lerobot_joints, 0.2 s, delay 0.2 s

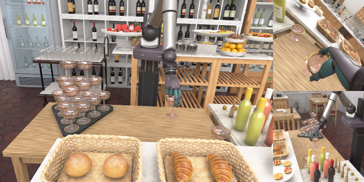R joints -27 47 -6 108 -1 -13 9, 542 199 184, 0 1 -100, 96 29 1, 81, tips 15 -3 126, 24 95 126, 6 93 125, -10 42 56, -22 42 51. Torso joints 816. Base. Camera 1530 151 639, -91 -14 -39, -17 98 4
{"j1.pos": -27.1, "j2.pos": 47.5, "j3.pos": -6.5, "j4.pos": 108.0, "j5.pos": -1.4, "j6.pos": -12.6, "j7.pos": 9.3, "grip.pos": 85, "thumb_x.pos": 15.2, "thumb_y.pos": -2.5, "thumb_z.pos": 125.6, "index_x.pos": 23.5, "index_y.pos": 95.2, "index_z.pos": 126.0, "middle_x.pos": 6.3, "middle_y.pos": 92.7, "middle_z.pos": 125.3, "ring_x.pos": -10.1, "ring_y.pos": 42.1, "ring_z.pos": 56.2, "little_x.pos": -21.7, "little_y.pos": 41.7, "little_z.pos": 50.8, "t1.pos": 816.2, "forward.pos": 0.0, "left.pos": 0.0, "turn_left.pos": 0.0}

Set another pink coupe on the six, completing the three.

{"j1.pos": -22.8, "j2.pos": 39.7, "j3.pos": -14.3, "j4.pos": 114.5, "j5.pos": 4.0, "j6.pos": -9.4, "j7.pos": 12.0, "grip.pos": 69, "thumb_x.pos": 15.9, "thumb_y.pos": 14.3, "thumb_z.pos": 127.4, "index_x.pos": 23.2, "index_y.pos": 88.7, "index_z.pos": 126.8, "middle_x.pos": 6.2, "middle_y.pos": 81.8, "middle_z.pos": 124.4, "ring_x.pos": -10.5, "ring_y.pos": 41.9, "ring_z.pos": 56.7, "little_x.pos": -21.3, "little_y.pos": 41.7, "little_z.pos": 50.6, "t1.pos": 816.2, "forward.pos": 0.0, "left.pos": 0.0, "turn_left.pos": 0.0}
